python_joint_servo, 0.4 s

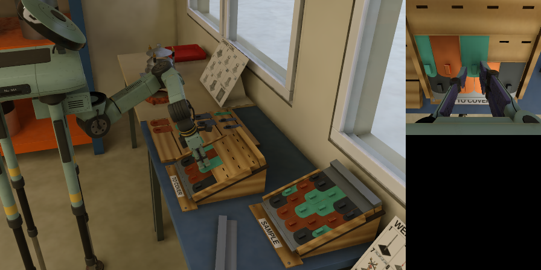R joints -17 112 80 117 86 92 -99, 594 -299 88, 34 -1 -94, -5 -100 0, 26. Torso joints 575. Base. Camera 169 -1491 942, 29 81 -50, 94 -34 0
arm.servo_j([-0.295, 1.947, 1.401, 2.050, 1.500, 1.599, -1.728])
arm.gripper.move(0.026)
torso.move(0.575)
base.move(0.000, 0.000, 0.000)

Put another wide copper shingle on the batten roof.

arm.servo_j([-0.529, 1.926, 1.277, 2.208, 1.419, 1.613, -1.672])
